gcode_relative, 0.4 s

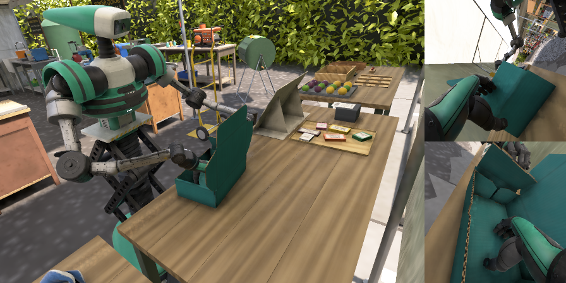R 478 -37 17, 1 0 -100, 47 88 1, 65, tips 15 7 124, 21 86 126, 4 87 125, -13 85 122, -28 89 109. L 503 167 101, 25 -78 -57, 29 62 -73, 73, tips 15 -3 124, 20 -92 125, 4 -90 125, -12 -90 121, -27 -91 108. Base. Camera 944 -679 618, -49 74 -46, 86 51 -9

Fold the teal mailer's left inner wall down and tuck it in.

T1 G91 G1 X0.0 Y0.0 Z0.0 A0.0 B0.0 C0.0 S61.4
T1 M100 (thumb) 0.5 1.2 -0.1
T1 M100 (index) 0.0 -1.0 0.2
T1 M100 (middle) -0.4 -1.1 0.0
T2 G91 G1 X-2.1 Y-41.4 Z-14.1 A3.9 B2.7 C1.4 S24.2
T2 M100 (thumb) 2.3 -36.2 -5.1
T2 M100 (index) -0.2 19.0 -1.6
T2 M100 (middle) 0.0 10.8 -1.6
T2 M100 (ring) 0.0 4.2 0.0
T2 M100 (little) 0.1 4.0 0.7
